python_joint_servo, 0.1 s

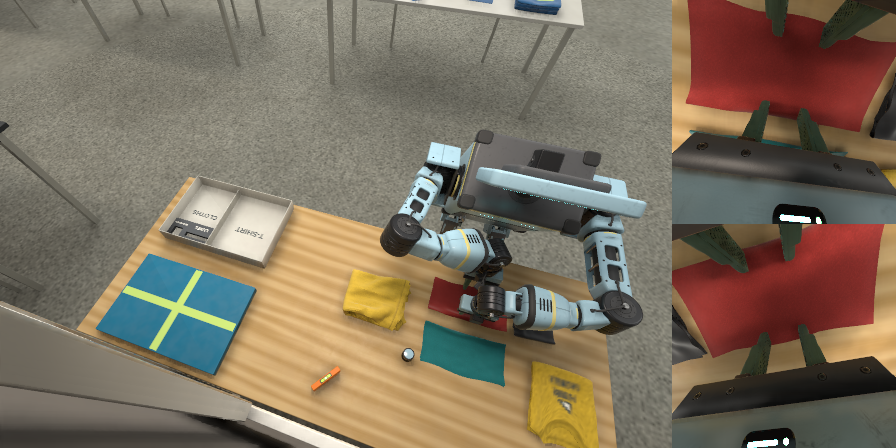R joints 138 16 -104 130 88 -76 114, 348 -28 33, 14 0 -99, -1 -100 -1, 39. L joints 124 9 -92 93 99 -89 -97, 443 -29 31, -15 1 -99, 1 100 0, 40. Torso joints 312. Base. Camera 908 -321 1136, -51 -19 -84, -32 95 -2
right.servo_j([2.414, 0.279, -1.811, 2.263, 1.531, -1.332, 1.981])
right.gripper.move(0.039)
left.servo_j([2.160, 0.151, -1.604, 1.623, 1.723, -1.559, -1.686])
left.gripper.move(0.040)
torso.move(0.312)
base.move(0.000, 0.000, 0.000)

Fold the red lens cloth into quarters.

right.servo_j([2.408, 0.277, -1.816, 2.264, 1.522, -1.330, 1.986])
left.servo_j([2.155, 0.151, -1.607, 1.623, 1.718, -1.555, -1.686])
